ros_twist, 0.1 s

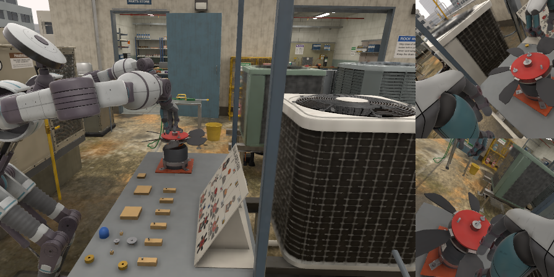R 703 9 262, 2 0 -100, 44 90 1, 25, tips 22 35 153, 34 80 154, 9 80 155. L 637 414 330, 1 0 -100, -89 46 -1, 27, tips 21 -35 153, 34 -81 155, 9 -82 155. Base. Camera 752 -1294 637, 10 94 -31, 99 -10 2

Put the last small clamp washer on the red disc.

right_twist: {linear: {x: -0.091, y: -0.267, z: -0.071}, angular: {x: -0.02, y: -0.01, z: 0.78}}
right_gripper: {position: 0.025}
right_thumb: {thumb_x: 0.000, thumb_y: 0.000, thumb_z: 0.000}
right_index: {index_x: 0.000, index_y: 0.000, index_z: 0.000}
right_middle: {middle_x: 0.000, middle_y: 0.000, middle_z: 0.000}
left_twist: {linear: {x: 0.000, y: 0.000, z: 0.000}, angular: {x: 0.00, y: 0.00, z: 0.00}}
left_gripper: {position: 0.026}
left_thumb: {thumb_x: 0.000, thumb_y: 0.000, thumb_z: 0.000}
left_index: {index_x: 0.000, index_y: 0.000, index_z: 0.000}
left_middle: {middle_x: 0.000, middle_y: 0.000, middle_z: 0.000}
cmd_vel: {linear: {x: 0.000, y: 0.000}, angular: {z: 0.00}}
